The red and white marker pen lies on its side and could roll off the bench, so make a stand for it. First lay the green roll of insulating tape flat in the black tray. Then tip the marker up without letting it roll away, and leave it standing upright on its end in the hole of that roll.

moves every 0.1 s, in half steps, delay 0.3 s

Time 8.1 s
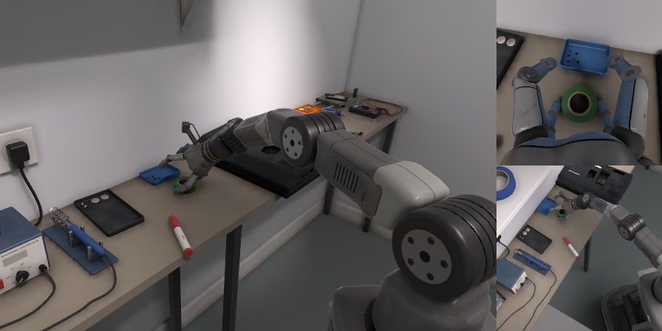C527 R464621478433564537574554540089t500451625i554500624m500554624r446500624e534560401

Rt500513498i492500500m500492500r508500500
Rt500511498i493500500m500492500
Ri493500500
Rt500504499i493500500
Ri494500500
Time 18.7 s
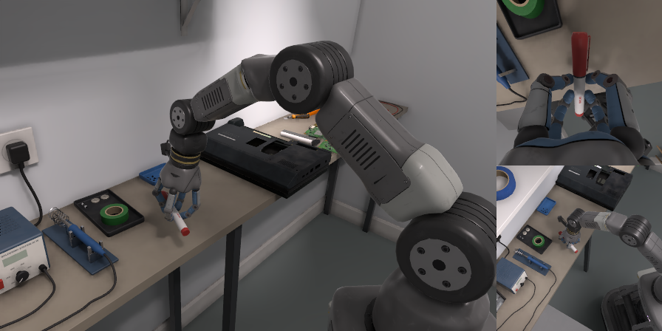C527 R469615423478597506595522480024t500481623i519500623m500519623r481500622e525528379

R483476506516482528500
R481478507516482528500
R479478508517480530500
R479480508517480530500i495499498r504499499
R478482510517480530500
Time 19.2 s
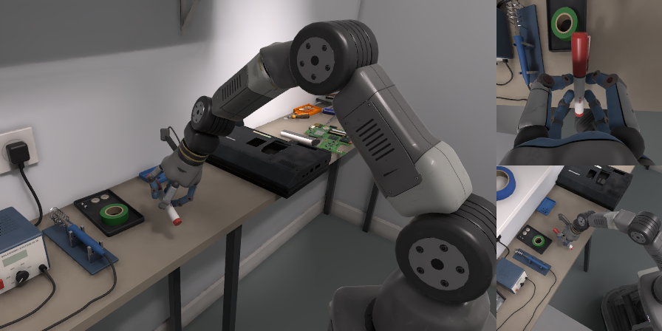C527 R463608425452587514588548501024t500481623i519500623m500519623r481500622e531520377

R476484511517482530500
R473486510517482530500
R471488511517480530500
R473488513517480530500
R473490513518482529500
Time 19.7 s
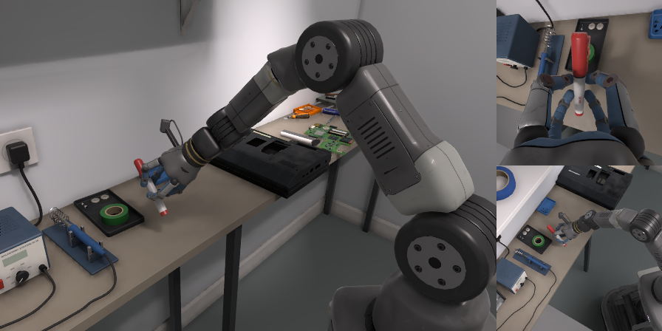C527 R457603427429568516570567524024t500481623i519500623m500519623r481500623e533520379

R473492513518482529500
R473494513517482530500
R471498511517480530500
R471500511517480530500
R473502513517482530500
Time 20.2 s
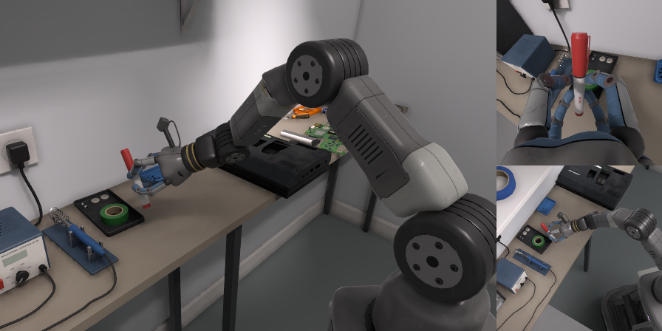C527 R448601431411545511545577546024t500481623i519500623m500519623r481500623e531527385

R473504513516482528500
R471506511514484526500
R473508510513486525500t500504498i495499498r504499498
R474512512511488521500i495499498r504499498
R476518511511490517500i495499498r504499498
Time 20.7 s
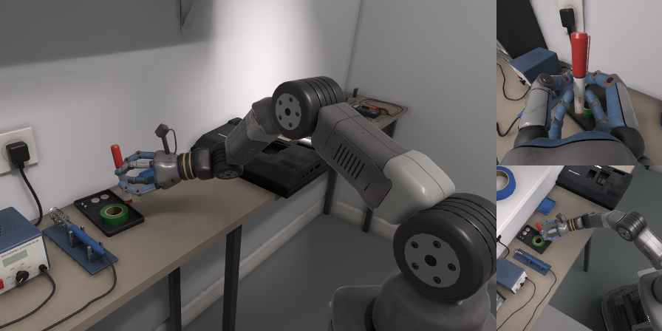C527 R440601434402519500515576564024t500481623i519500623m500519623r481500623e528543393

R481524507506494510500i495499498r504499499
R488526503i495499498r504499499
R496516500501500502500i495499498r504499499
Ri495499498r504499498
Ri495499498r504499498
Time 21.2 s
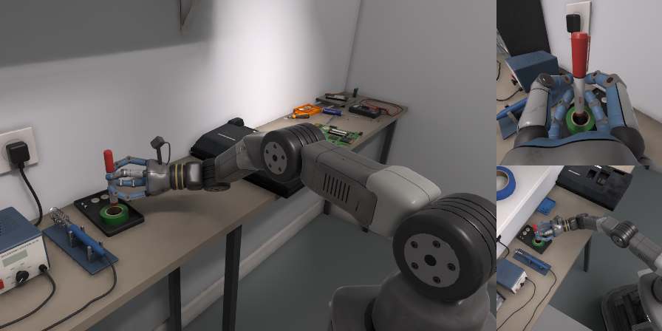C527 R433606437400505492498571571024t500482622i519500623m500519623r481500623e526564396

Ri495499498r504499498
Ri495499498r504499499
Ri495499498r504499499
Ri495499498r504499499
Ri495499498m500496499r504499498
R501500502i495499498r504499498
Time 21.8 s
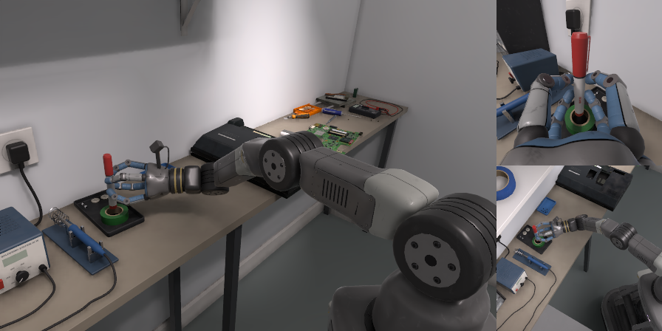C527 R433608437400505492497571571024t500482622i519500622m500519623r481500623e525568396

R501508502i495499498r504499498
R501518502i495499498r504499498
R501522502i495499498r504499499
R503522501i495499498r504499499
R503518501i495499498r504499499
R502514499i495499498r504499498
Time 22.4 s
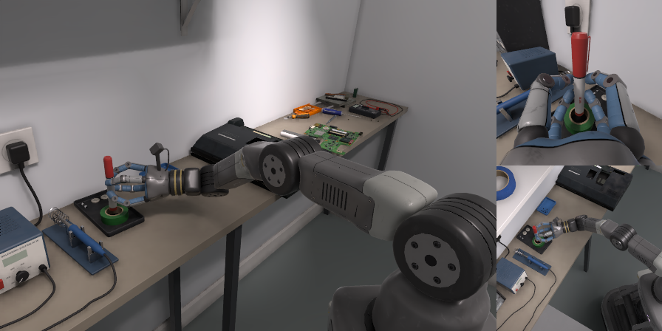C527 R433610437400505492497571571024t500482622i519500622m500519623r481500622e525571396

R502508499i495499498r504499498
R502506499i495499498r504499498
Ri495499498r504499499
Ri495499498r504499499
Ri495499498r504498499
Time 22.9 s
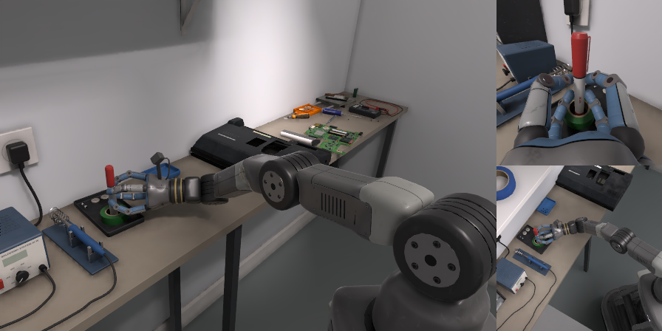C527 R433615437400505492497571571024t500482622i519500622m500519623r481500623e526578395

Ri495498498r504498499
Rt500503499i496499499m500497499r503499499
Rt500501500i499500500m500499500r501500500
Rt500499500i501500500m500501500r499500500
Rt500497500i503500500m500503500r496500500
Rt500495500i505500500m500505500r494500500
Rt500490500i510500500m500510500r489500500
Rt500492500i507500500r492500500
Rm500506500
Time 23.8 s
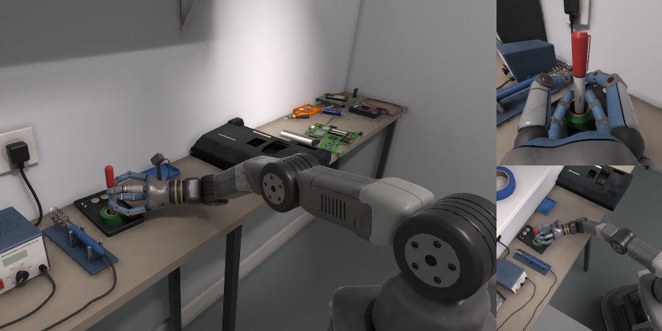C527 R433616437400505492497571571026t500481623i521500623m500520623r481500623e526578395

Rm500502500
hold
hold
R513498501
R527496502
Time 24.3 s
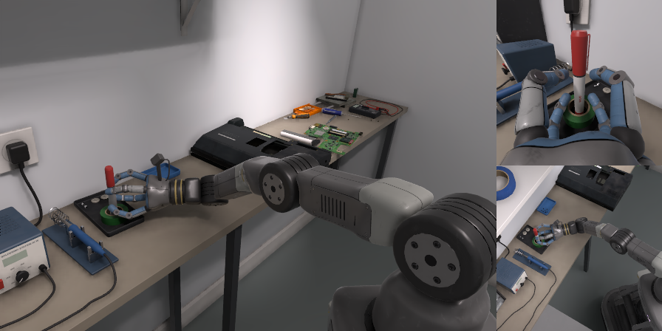C527 R433616437400505492497571571045t500471623i529500623m500529623r471500623e526579395

R543490504
R555484505
R567474505
R573464506500498500500
R563458505
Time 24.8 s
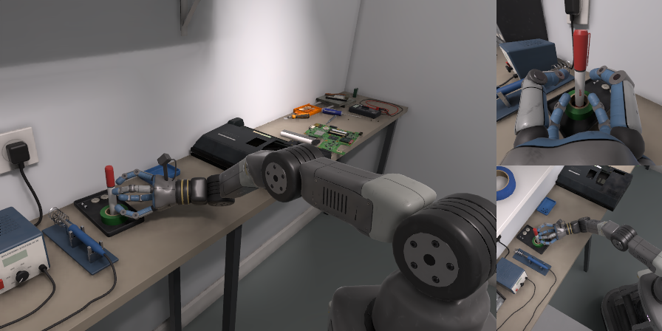C527 R438616438400505492497571571045t500471623i529500623m500529623r471500623e527573397

R550460504
R537464502
R527470502
R514482500
hold
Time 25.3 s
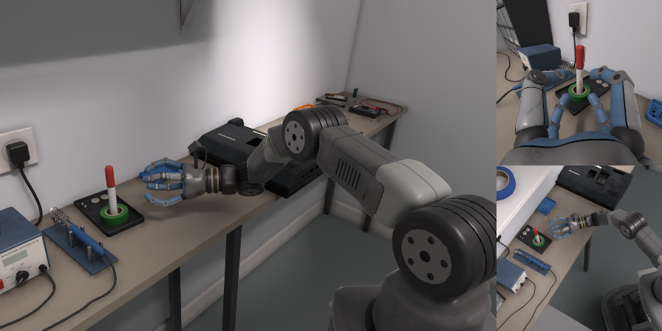C527 R454607439400505492497570571045t500471623i529500623m500529623r471500623e535556401

hold
hold
hold
hold
hold
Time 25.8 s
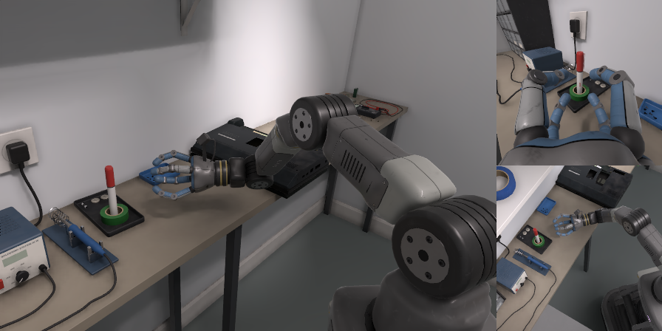C527 R458603439400505491497570571045t500471623i529500623m500529623r471500623e537552401

hold
hold
hold
hold
hold
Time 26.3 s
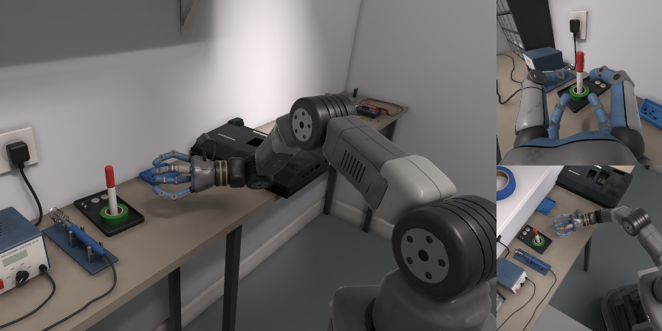C527 R458603439401505491497570571045t500471623i529500623m500529623r471500623e537552401

done
